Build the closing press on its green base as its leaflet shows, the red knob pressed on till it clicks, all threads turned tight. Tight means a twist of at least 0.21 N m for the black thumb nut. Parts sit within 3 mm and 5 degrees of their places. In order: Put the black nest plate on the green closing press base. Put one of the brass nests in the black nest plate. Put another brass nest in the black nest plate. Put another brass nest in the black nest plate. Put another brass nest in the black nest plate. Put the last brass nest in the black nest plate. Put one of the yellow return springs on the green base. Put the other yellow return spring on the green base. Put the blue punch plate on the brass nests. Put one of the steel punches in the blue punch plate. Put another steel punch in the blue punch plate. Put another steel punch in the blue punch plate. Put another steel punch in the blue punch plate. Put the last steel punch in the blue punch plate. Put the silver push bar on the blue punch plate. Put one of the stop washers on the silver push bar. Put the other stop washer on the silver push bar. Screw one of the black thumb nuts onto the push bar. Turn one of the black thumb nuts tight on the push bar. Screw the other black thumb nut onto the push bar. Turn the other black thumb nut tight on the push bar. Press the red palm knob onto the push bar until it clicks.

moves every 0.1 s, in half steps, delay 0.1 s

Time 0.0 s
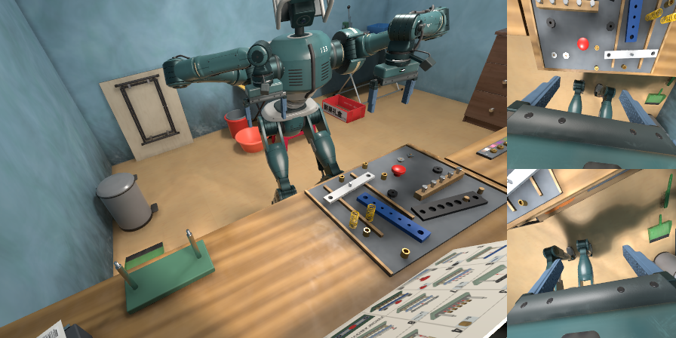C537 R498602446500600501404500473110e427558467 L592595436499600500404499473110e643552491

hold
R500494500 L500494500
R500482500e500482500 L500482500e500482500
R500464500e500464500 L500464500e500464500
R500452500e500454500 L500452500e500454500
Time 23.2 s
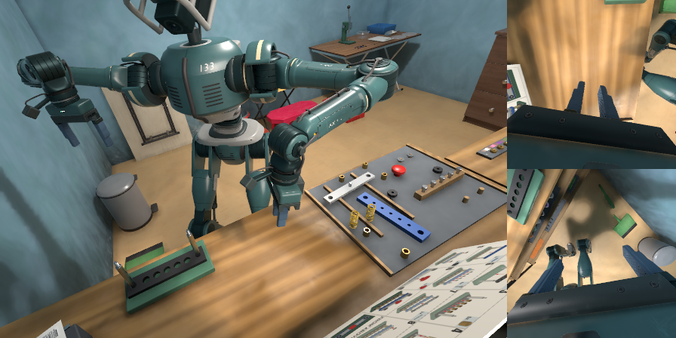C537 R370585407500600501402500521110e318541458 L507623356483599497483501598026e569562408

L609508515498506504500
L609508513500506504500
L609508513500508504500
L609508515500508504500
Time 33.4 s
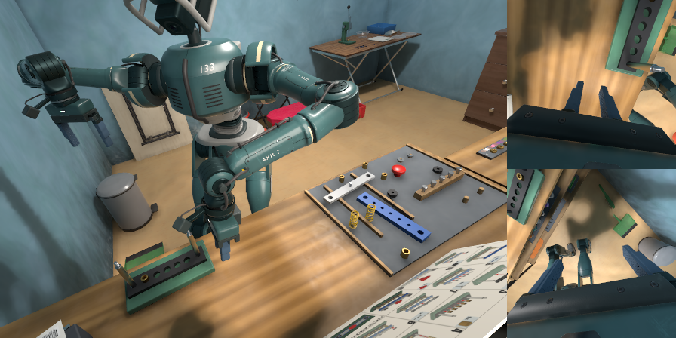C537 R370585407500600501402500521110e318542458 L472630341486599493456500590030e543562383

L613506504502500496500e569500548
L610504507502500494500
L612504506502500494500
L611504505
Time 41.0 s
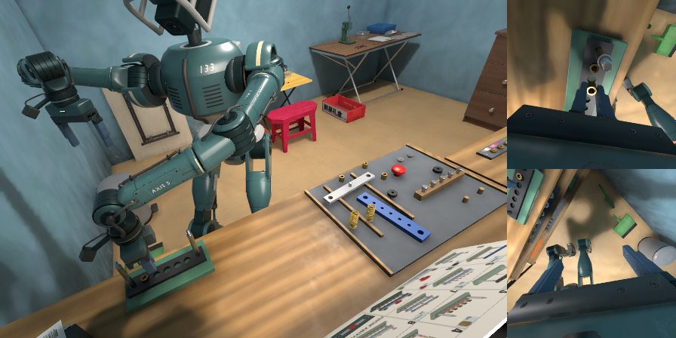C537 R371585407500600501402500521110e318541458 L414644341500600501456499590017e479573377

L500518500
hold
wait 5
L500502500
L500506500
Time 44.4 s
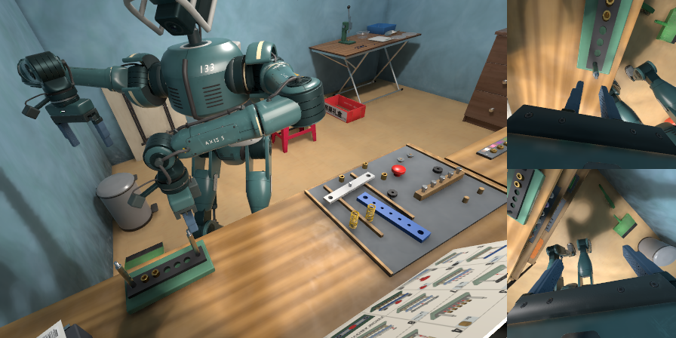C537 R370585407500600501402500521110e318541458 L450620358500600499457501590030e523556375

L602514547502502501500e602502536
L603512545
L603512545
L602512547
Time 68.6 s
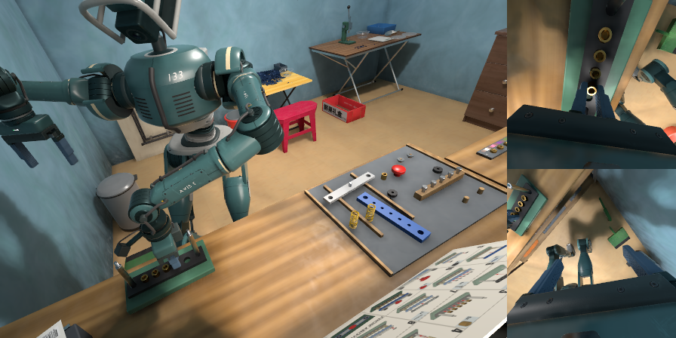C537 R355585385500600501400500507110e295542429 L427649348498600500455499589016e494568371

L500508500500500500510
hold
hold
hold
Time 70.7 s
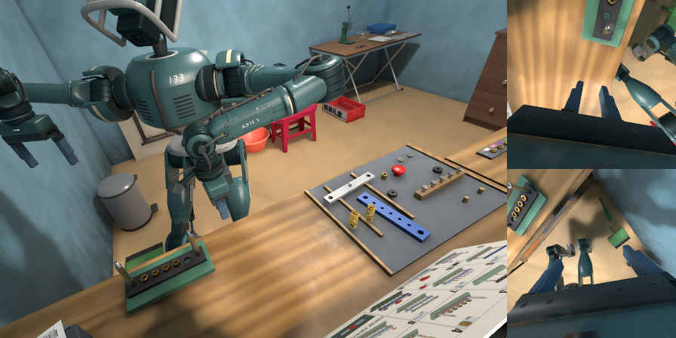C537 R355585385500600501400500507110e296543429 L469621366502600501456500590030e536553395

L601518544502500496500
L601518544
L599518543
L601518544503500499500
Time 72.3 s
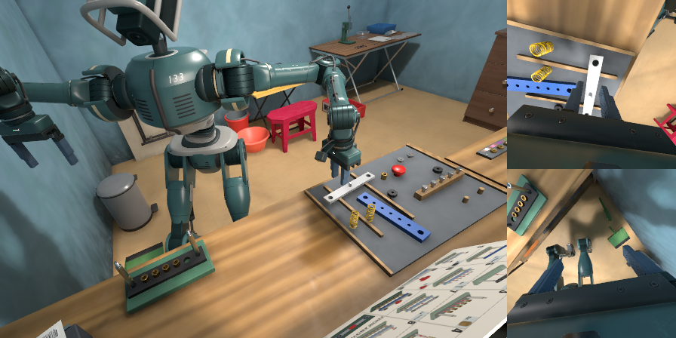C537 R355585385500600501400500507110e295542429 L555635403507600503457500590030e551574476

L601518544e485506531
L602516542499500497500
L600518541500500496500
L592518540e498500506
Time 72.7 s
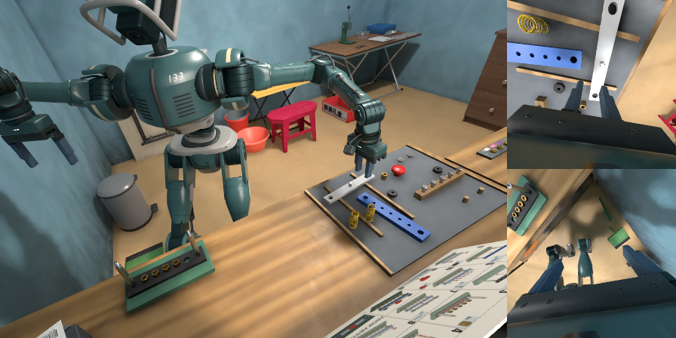C537 R355585385500600501400500507110e295542429 L579640413508600503457501590030e549574482

L585516535e500504500
L572514530501500498500e502504496
L557514524e503502493
L537518515
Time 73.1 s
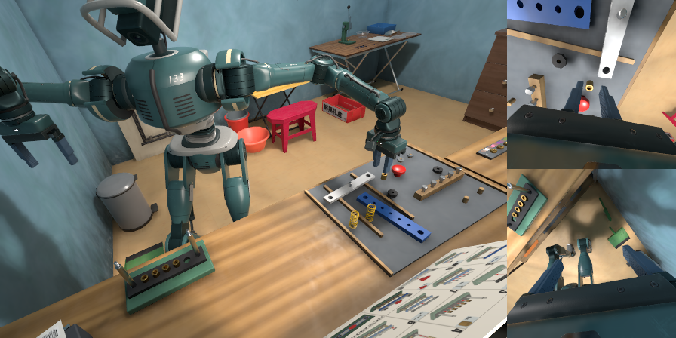C537 R355585385500600501400500507110e296542429 L593643419509600503457501590030e549575481

L522518509
L509512504
L502504501
L500500500501500498500
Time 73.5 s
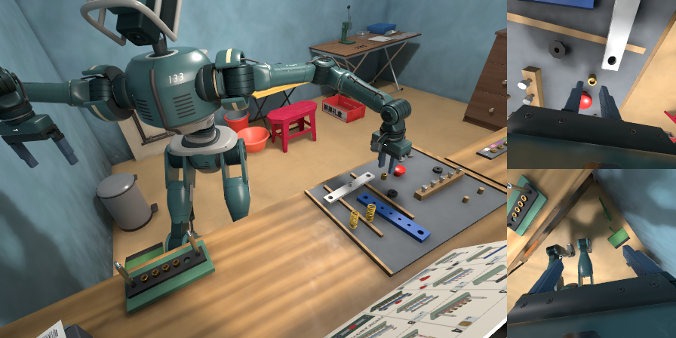C537 R355585385500600501400500507110e296542429 L595645420509600503457501590030e549575480

hold
hold
L498512499
L498524499
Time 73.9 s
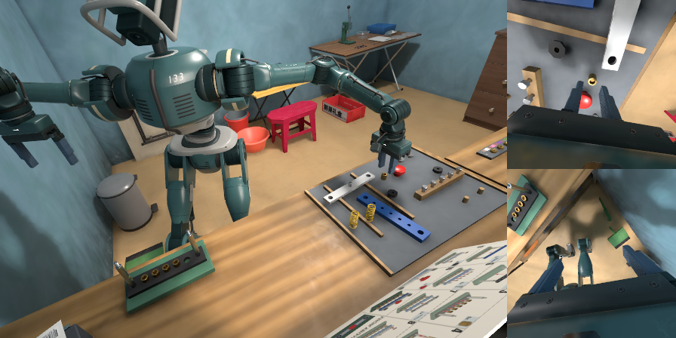C537 R355585385500600501400500507110e296542429 L595646420510599504457501590030e549575480

L500528500
L500526500498500499500
L500524500
L500520500
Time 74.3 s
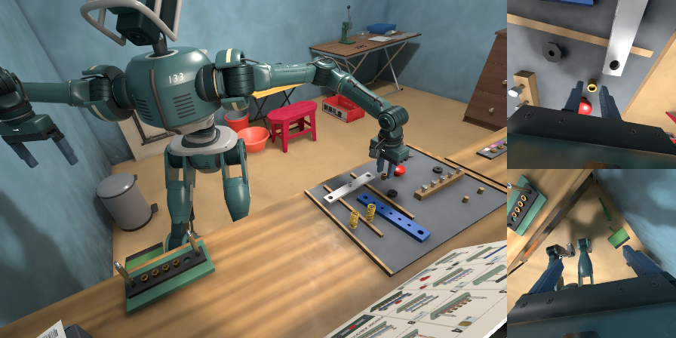C537 R355585385500600501400500507110e296542429 L595652420510599503457502590030e550576479

hold
L500502500
hold
L500500500500500500479
hold
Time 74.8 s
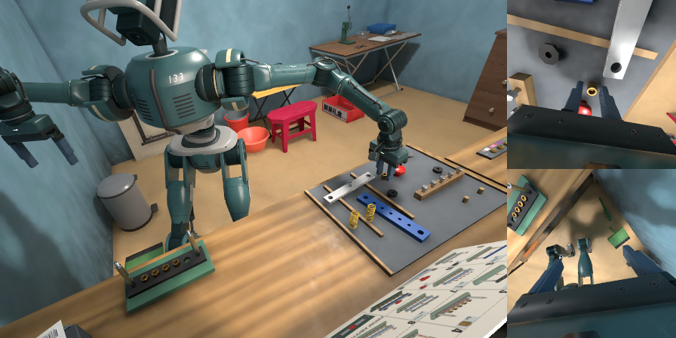C537 R355585385500600501400500507110e296542429 L595653420510599503457502590030e550576479

hold
hold
hold
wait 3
L498480499
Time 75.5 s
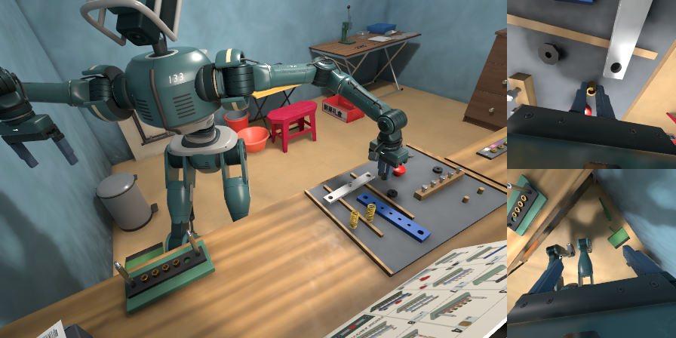C537 R355585385500600501400500507110e296542429 L595653420510599503457502590017e550576479

L489458495e495498511
L463446485e494496515
L436446471e495494513
L416454463e497494507
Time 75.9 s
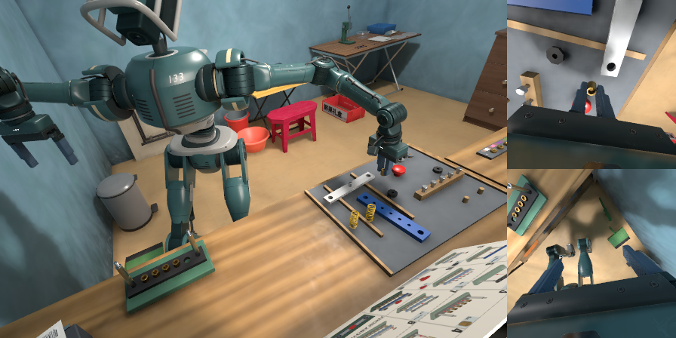C537 R355585385500600501400500507110e296542429 L589644418510599503457502590017e549575482

L404462460e501496498
L398470458501498503500e506494492
L397472455e510496480
L396474454e513496473
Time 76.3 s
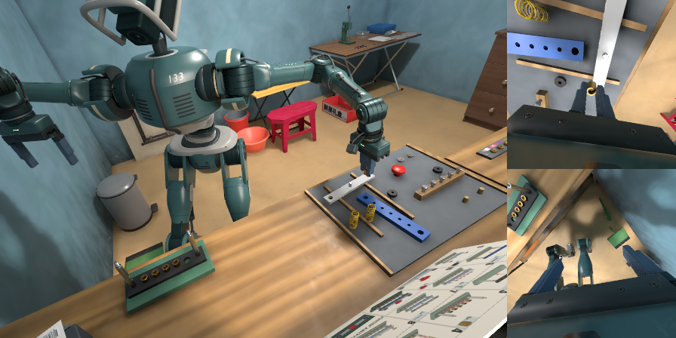C537 R355585385500600501400500507110e296542429 L569637409510599503456501590017e549574480

L397474455e516494466
L397474455e519498454
L396474453
L397474455
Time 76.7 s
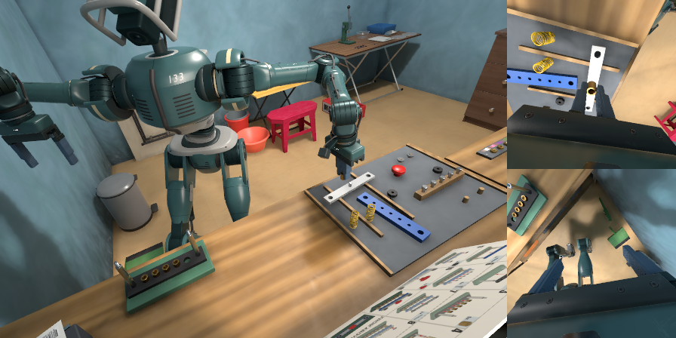C537 R355585385500600501400500507110e296542429 L545630399510599503456501590017e553573471

L397474455
L397474455
L397474455
L399474456
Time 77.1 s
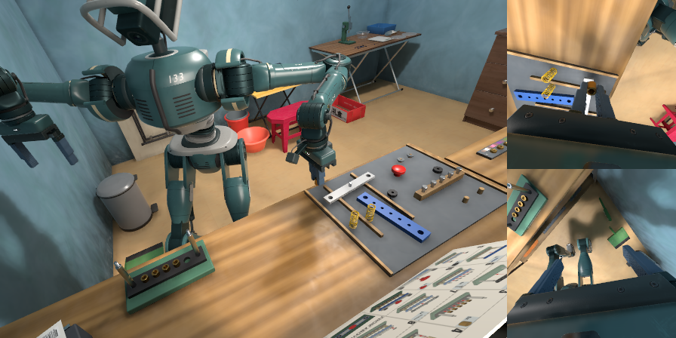C537 R355585385500600501400500507110e296542429 L523625389509599504456501590017e558568451

L397474455
L397474455
L397474455e469458377
L397474455e456458376
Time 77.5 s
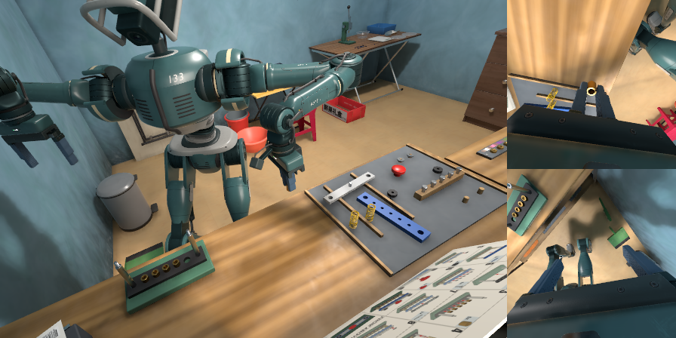C537 R355585385500600501400500507110e296542429 L501619380509600504456500590017e554560425

L400472454e446458384
L397474455499498502500
L397474455
L397474455
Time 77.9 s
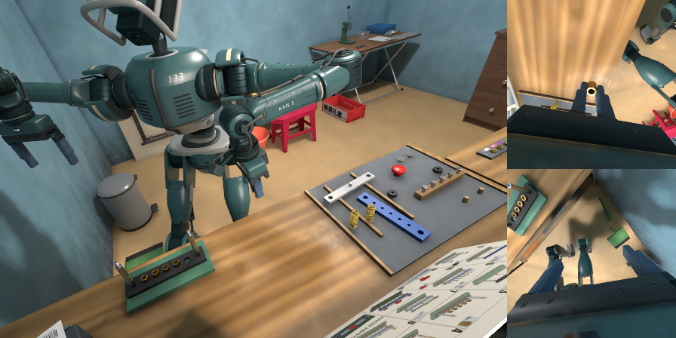C537 R355585385500600501400500507110e296542429 L479614371509600504456500590017e542552401

L397474455
L397474455e413470427
L397476455
L397480455
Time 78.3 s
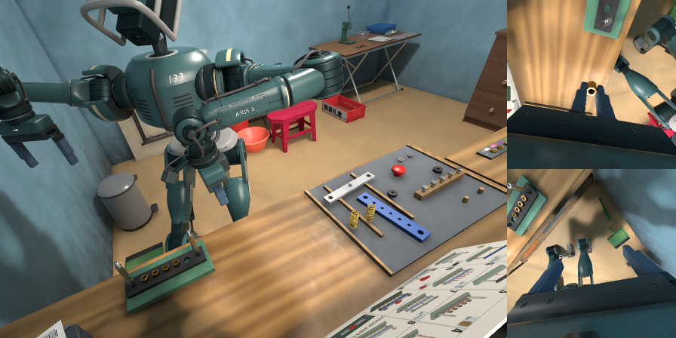C537 R355585385500600501400500507110e296542429 L457608361509600504456500590017e523547384

L399490456
L407518459
L418550464e420522464
L444582472e442538474
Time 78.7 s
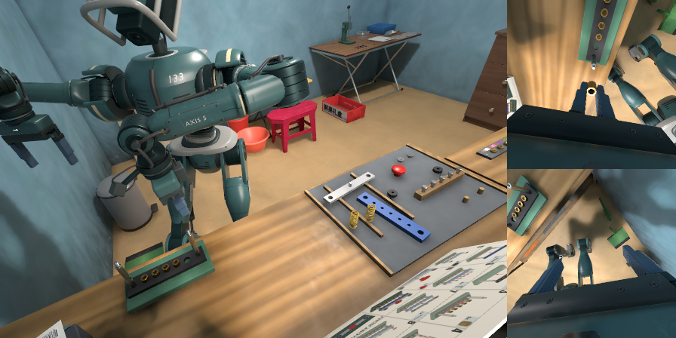C537 R355585385500600501400500507110e296542429 L439610354508600505456499590017e503548374

L472602484e462546482
L492608494
L501598498
L503586499
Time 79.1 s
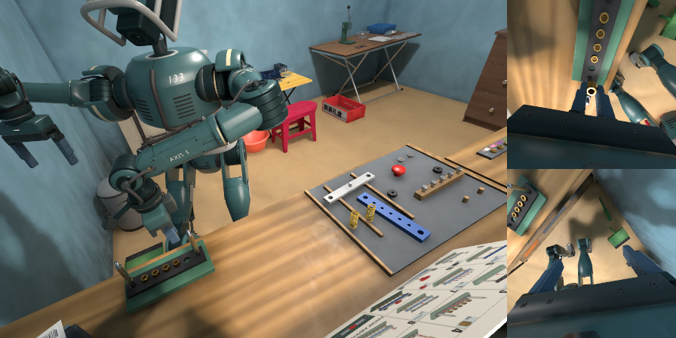C537 R355585385500600501400500507110e296543429 L432630351508600505455499590017e497559371

L502570501
L502550501
L502536501
L500518500
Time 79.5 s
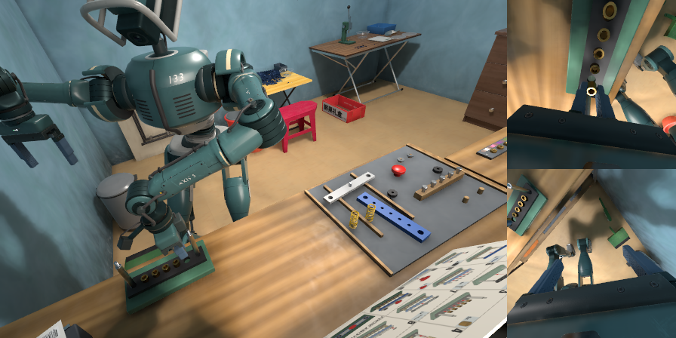C537 R355585385500600501400500507110e296542429 L433644351508600505455499590017e496566371

hold
hold
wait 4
L500502500
L502508501
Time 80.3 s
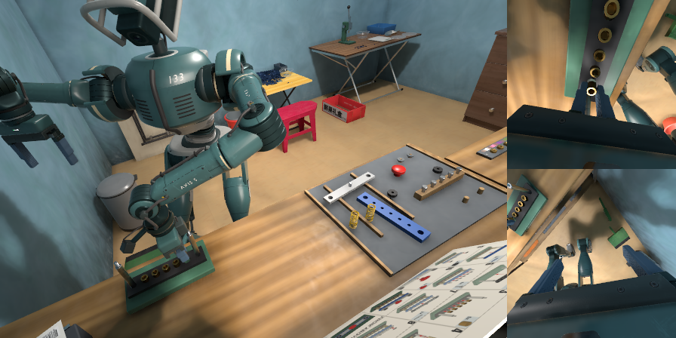C537 R355585385500600501400500507110e296543429 L433645351508600505455499590017e496566371

L502512501
L500510500
L500510500
L500510500
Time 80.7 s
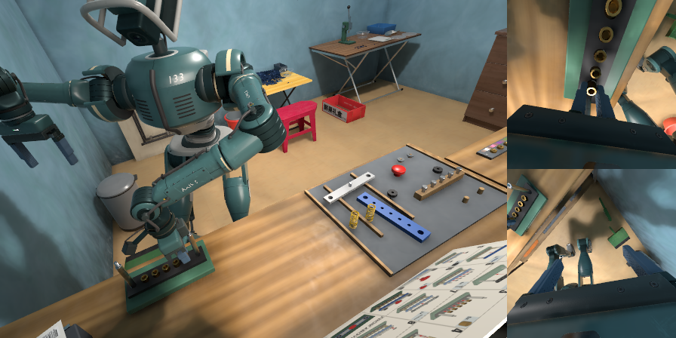C537 R355585385500600501400500507110e296543429 L433647351508600504455499590017e496567371

L500510500e498498499
Re500498500 L500510500
L500508500500500500510
L500504500500500500509
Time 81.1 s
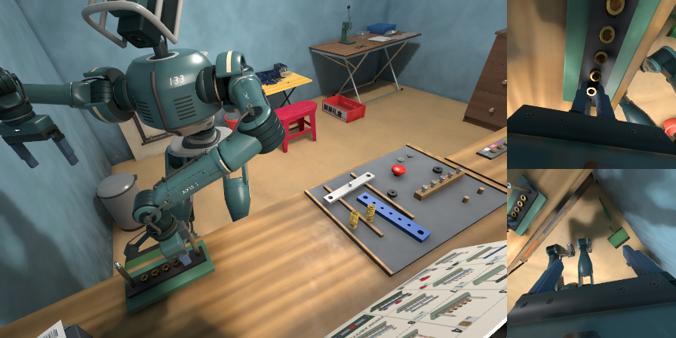C537 R355585385500600501400500507110e296542429 L433649351508600504455499590018e495567371

hold
hold
hold
hold
L500482500
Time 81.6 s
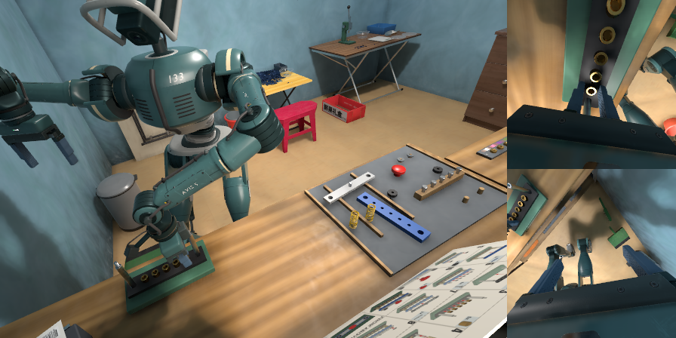C537 R355585385500600501400500507110e295542429 L433650351508600505455499589026e495567371

L500458500
L499430497497500501500
L500412500
L508400501499500502500
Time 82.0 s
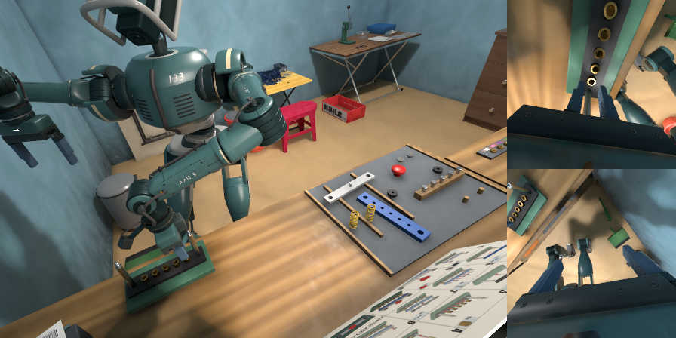C537 R355585385500600501400500507110e296542429 L433634351507600503456500590026e497560371

L522398505499500502508
L547410507
L571430512499500502500
L591454516e589476541
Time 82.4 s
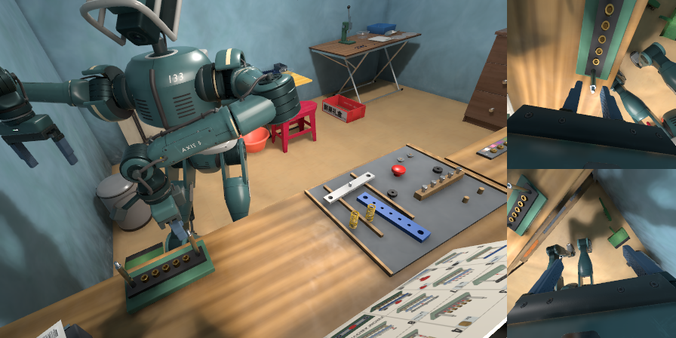C537 R355585385500600501400500507110e296542429 L445616353506600502456501590034e509552376

L601476518e592486549
L604494520502500501500e592498556
L605502518501500503500
L607504519
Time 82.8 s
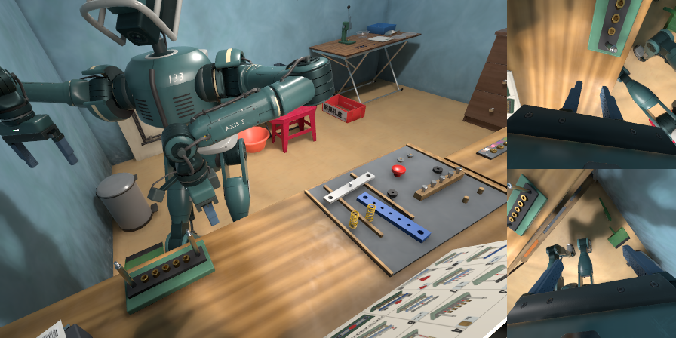C537 R355585385500600501400500507110e295542429 L467615357504600502456500590034e529551388

L607506519
L604504520500500500500
L604504520
L609504519500500500500
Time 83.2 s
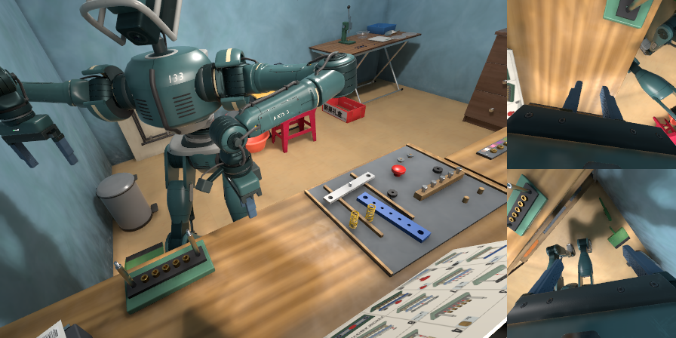C537 R355585385500600501400500507110e295542429 L487616360504600501456500590034e545555405

L609506519500500500500
L607504519499500502500
L604504520
L607504519
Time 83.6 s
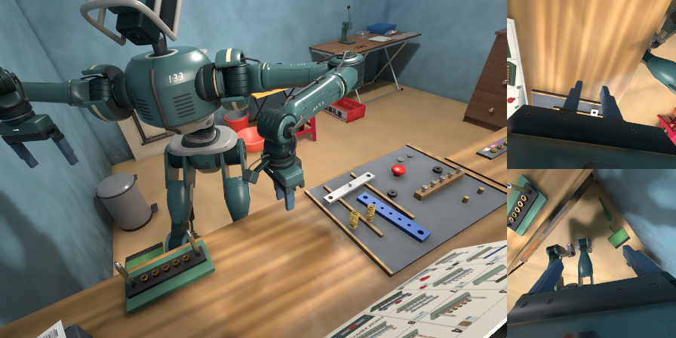C537 R355585385500600501400500507110e295542429 L510617364502600501456500590034e554560424

L605506518500500500500
L605506518499500502500
L604506520
L604514520
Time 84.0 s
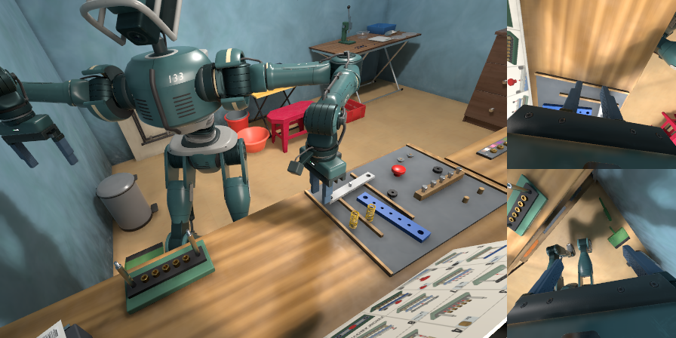C537 R355585385500600501400500507110e295542429 L533618368501600500456500590034e557564439

L601528518498500499500e500518546
L583544515497500501500e499516534
L564556512e498514521
L541560506
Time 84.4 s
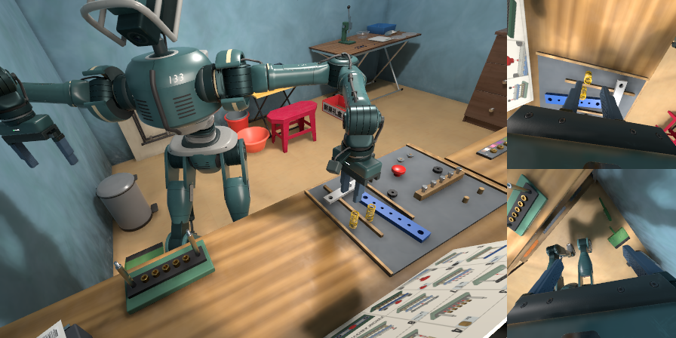C537 R355585385500600501400500507110e296542429 L552628372500600499456501590034e558567447

L523556503
L510546502500502500500
L502532501
L497516501
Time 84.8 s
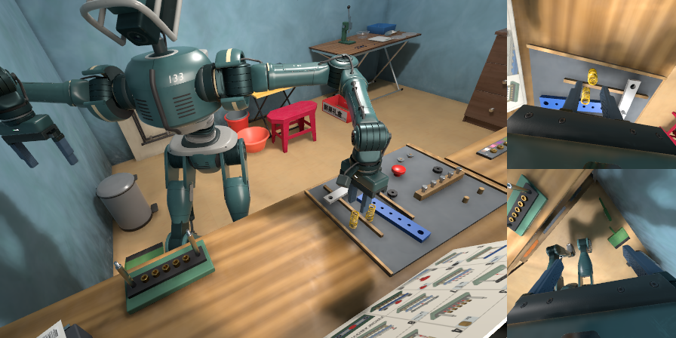C537 R355585385500600501400500507110e296542429 L554637372500600499457501590034e558567446

hold
L500500500
hold
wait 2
L498516499499500502500
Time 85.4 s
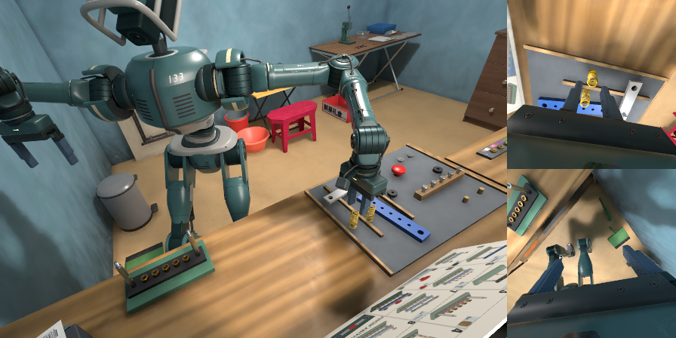C537 R355585385500600501400500507110e296542429 L554637372500600499457501590034e558567446

L494532500
L496540500
L498538499
L500534500
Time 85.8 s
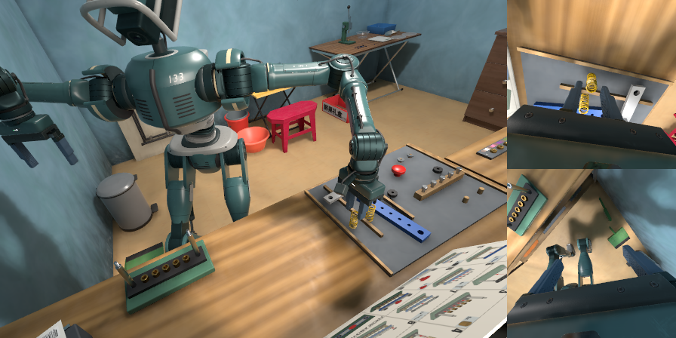C537 R355585385500600501400500507110e296542429 L553643372499600499457501590034e558567444

L500528500
L500516500
hold
hold
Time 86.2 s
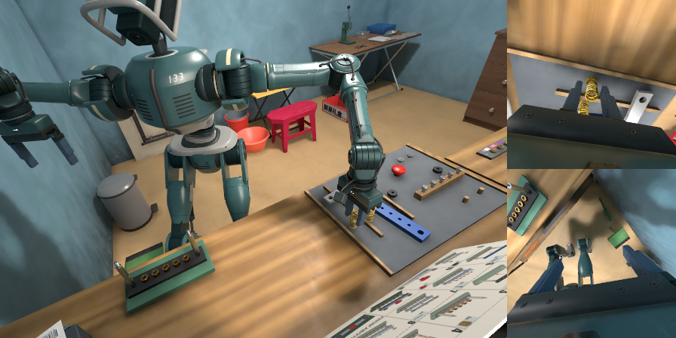C537 R355585385500600501400500507110e296542429 L553648372499600499456501590034e558567443

L500500500498500499478
hold
hold
hold
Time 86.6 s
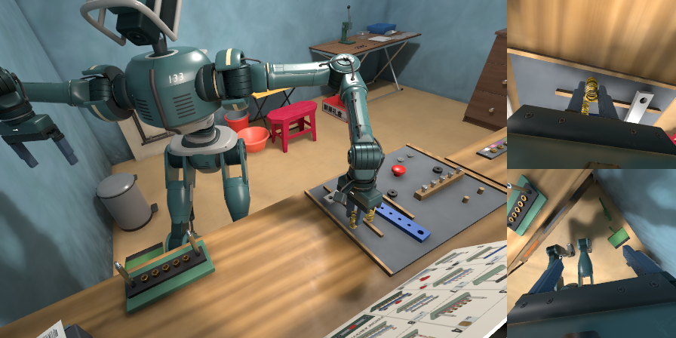C537 R355585385500600501400500507110e296542429 L553648372500600498456502590022e558567443

hold
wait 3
L498480499
L496456498
L486432496
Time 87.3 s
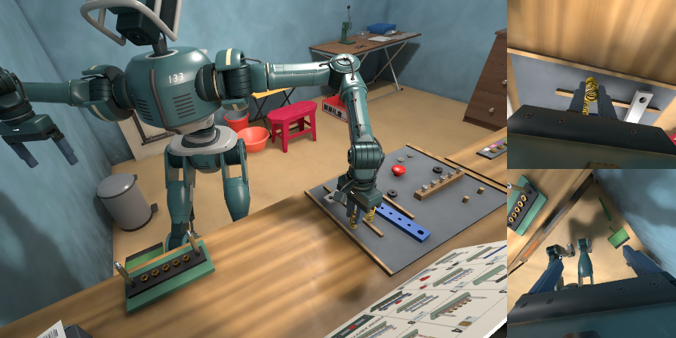C537 R355585385500600501400500507110e296542429 L552644372500600498457502590022e558567445

L471420492502498501500
L445422486
L422434480
L408454477
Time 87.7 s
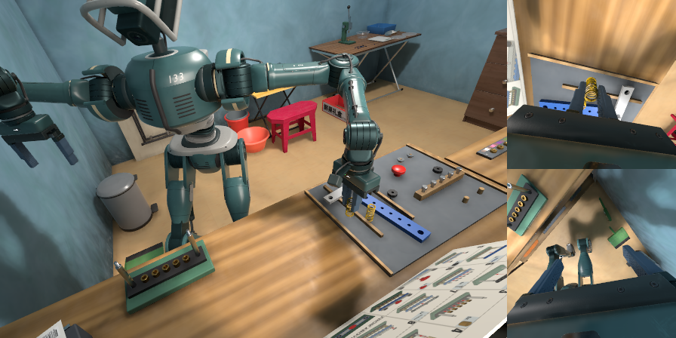C537 R355585385500600501400500507110e296542429 L544630370500600498456501590022e558566443

L399470473
L395482471
L392486473
L394488473e481476427
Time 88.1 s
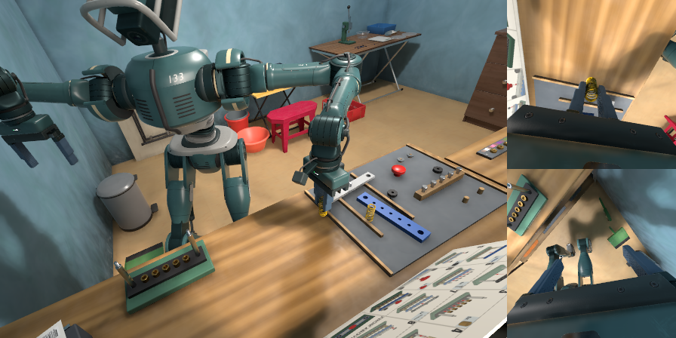C537 R355585385500600501400500507110e296542429 L522623364500600499456501590022e556563430

L394488473e476470423
L392488473e467468417
L392488473e460478414
L394488473e453478415
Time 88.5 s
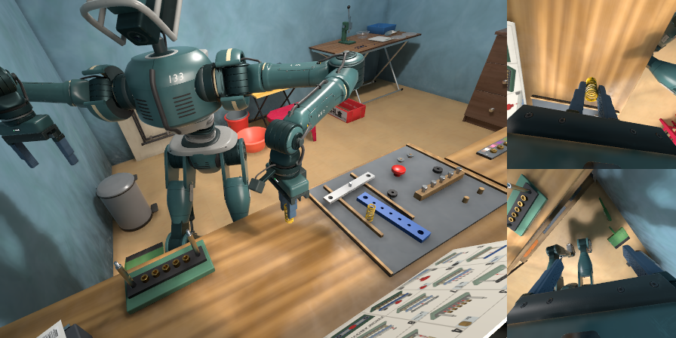C537 R355585385500600501400500507110e296543429 L497621358500600499456501590022e549557412

L392488473e448478418
L396488474e438478420
L394488473
L395488471
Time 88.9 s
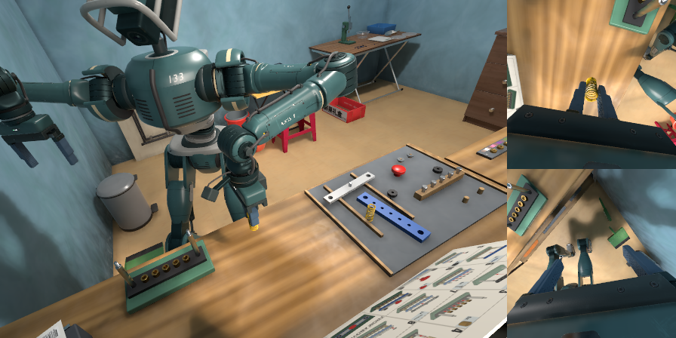C537 R355585385500600501400500507110e296542429 L474618352499600499456500590022e536552395

L392488473
L394488473e417486439
L392486473499498502500e414484447
L392488473
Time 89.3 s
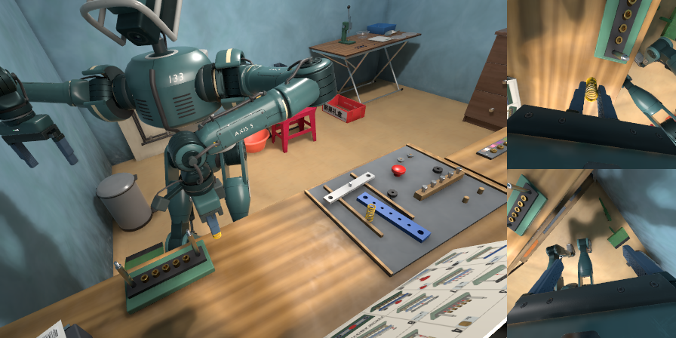C537 R355585385500600501400500507110e296542429 L454616347499600500456500590022e518550381

L392488473
L392488473
L396488474e401496472
L394488473497500501500e394496478
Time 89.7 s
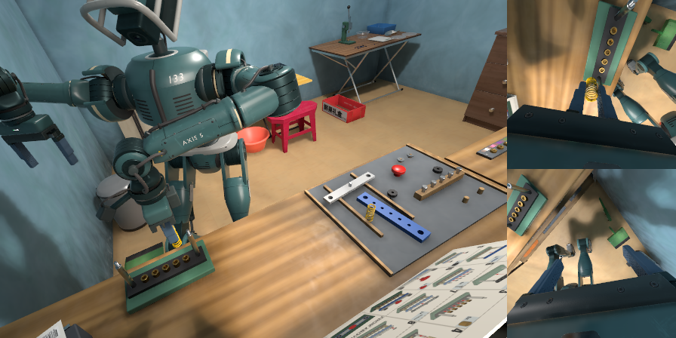C537 R355585385500600501400500507110e296542429 L428613341499600500455499589022e497549372

L395488471e393500486
L402490475
L410492478
L423494481
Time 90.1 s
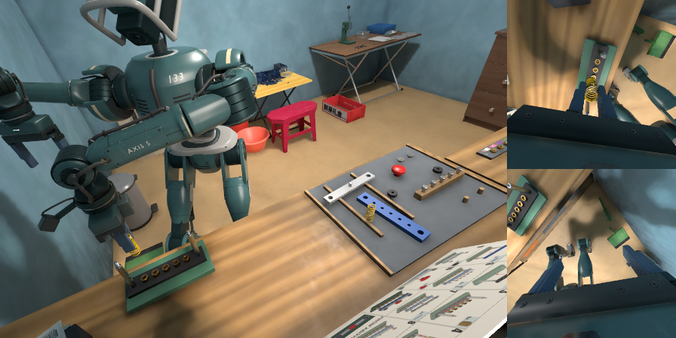C537 R355585385500600501400500507110e296542429 L410611336499600500455499589022e475551371

L440498484
L460506488
L477512493
L491508496
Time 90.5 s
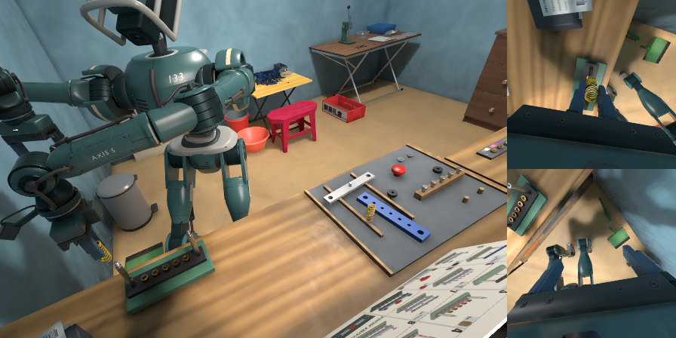C537 R355585385500600501400500507110e296542429 L398612333498600500455500589022e463553372

L496502498
hold
hold
hold
L513506505
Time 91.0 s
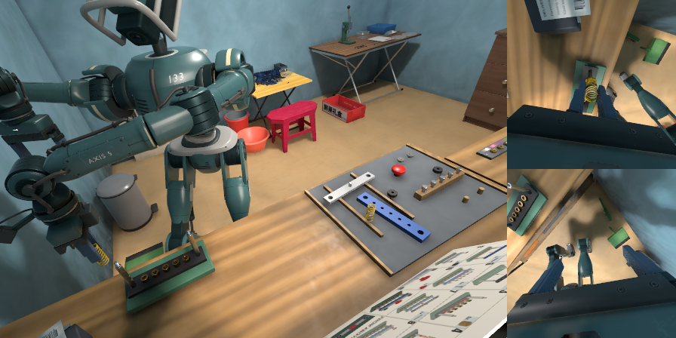C537 R355585385500600501400500507110e296542429 L397612333498600499455500589022e463554372

L521514511
L520518510
L510520506e516502498
L506520502e504500500
